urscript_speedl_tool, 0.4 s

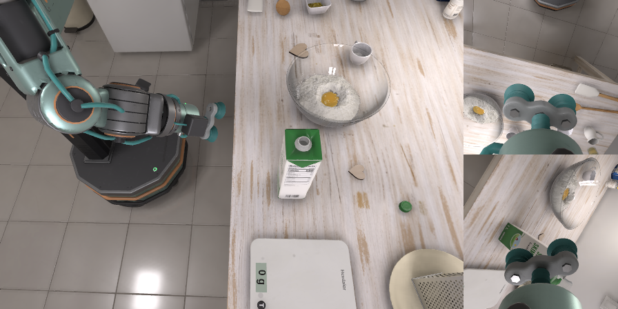R -60 496 324, 64 70 32, 36 -64 68, 40. L -94 383 741, 0 100 0, 4 0 100, 40. Camera 1562, -5 89 45, 100 6 0

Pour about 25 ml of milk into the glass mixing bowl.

speedl(in_tool([-0.024, -0.055, 0.106, -0.45, -0.42, 0.43]), a=5) # right
rq_move(0) # right
speedl(in_tool([0.000, 0.000, 0.000, 0.00, 0.00, 0.00]), a=5) # left
rq_move(0) # left
